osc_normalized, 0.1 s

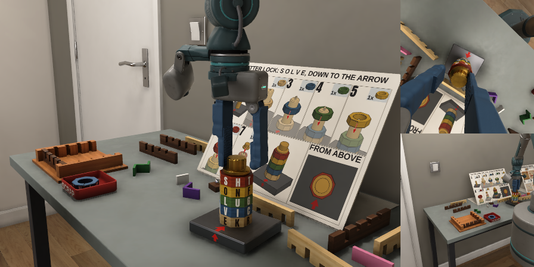R 592 -27 133, 0 -1 -100, -73 69 0, 46. Base. Camera 421 -677 340, 18 95 -24, 98 -19 0

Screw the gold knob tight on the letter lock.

[-0.006, 0.001, 0.019, 0.000, 0.000, 0.000, -0.02, 0.000, 0.000, 0.000]
